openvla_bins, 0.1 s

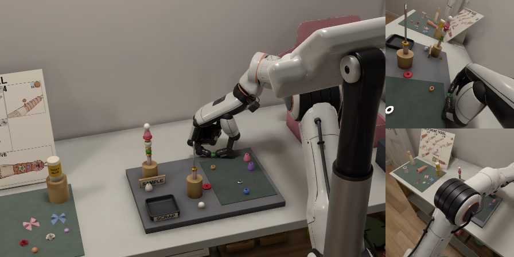R 57 79 1789, 1 90 44, -98 -8 18, 1, tips 25 50 154, 26 81 157, 9 62 100, -14 58 90, -30 57 81. Camera 1016, -3 -85 -52

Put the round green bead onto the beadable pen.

128 126 128 128 128 128 1 128 128 128 128 128 128 128 128 128 128 128 128 128 128 128
